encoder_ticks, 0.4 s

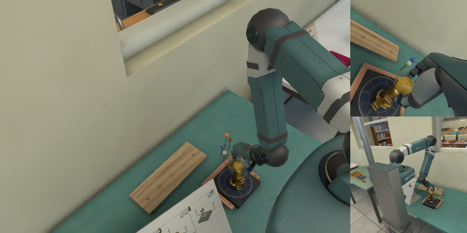R joints 20 75 134 -66 0, 358 -95 151, 0 0 -100, 94 -35 0, 26, tips 17 17 124, 15 72 125, 6 45 70. Torso joints 953. Base. Camera 94 458 1062, 49 -46 -74, -71 -71 -3
2280,2903,3570,1299,2049,26,17,17,124,15,72,125,6,45,70,953,0,0,2048

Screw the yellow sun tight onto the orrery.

2281,2903,3569,1300,2049,13,-4,27,124,34,63,126,6,45,70,953,0,0,2048
